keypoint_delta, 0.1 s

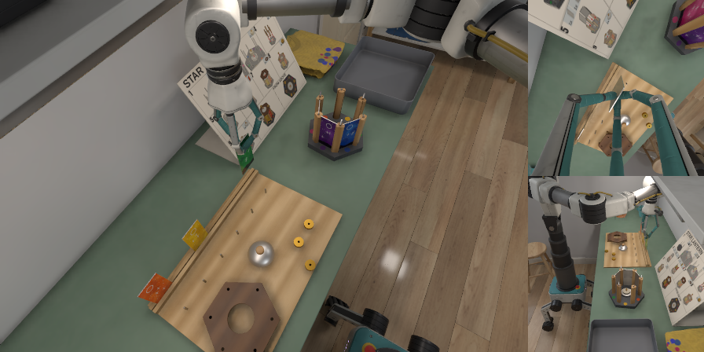R -93 512 399, 0 100 0, 85 0 -53, 0, tips 0 -4 199, 4 4 198, -3 4 199. Base. Camera 706, -7 85 52, 100 8 0

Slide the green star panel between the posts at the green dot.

R541466502463500520538499479t500527487i469481482m530479481 B500500500
